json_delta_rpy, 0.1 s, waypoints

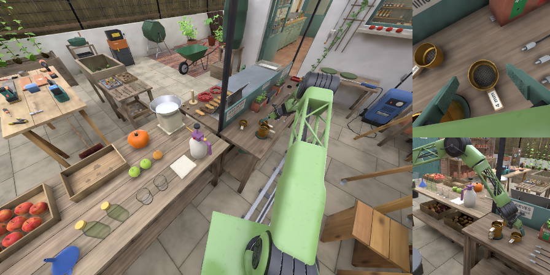R 1113 -92 82, 38 42 -82, 74 -67 0, 104. Camera 17 214 915, 65 16 -74, 24 -97 0

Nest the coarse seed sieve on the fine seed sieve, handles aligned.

{"arm": {"position": {"x": 1.8, "y": 2.4, "z": -12.7}}}
